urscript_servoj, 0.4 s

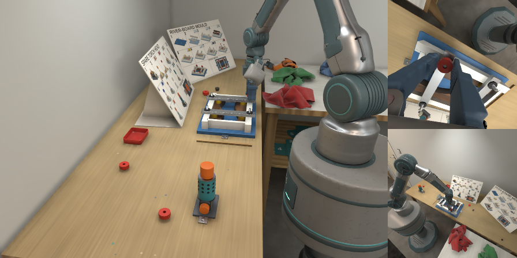R joints 60 30 113 -1 37 -68, 277 -428 77, -2 0 -100, -16 99 0, 30. Torso joints 165. Base. Camera 355 831 598, 12 -87 -48, -99 -13 0
servoj([1.0415, 0.5250, 1.9732, -0.0228, 0.6484, -1.1795])
rq_move(170)
set_torso([0.165])
set_base([0.000, 0.000, 0.0000])

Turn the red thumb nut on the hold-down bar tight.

servoj([1.0349, 0.5445, 1.9371, -0.0029, 0.6628, -0.3012])
rq_move(254)
set_base([0.000, 0.000, 0.0002])
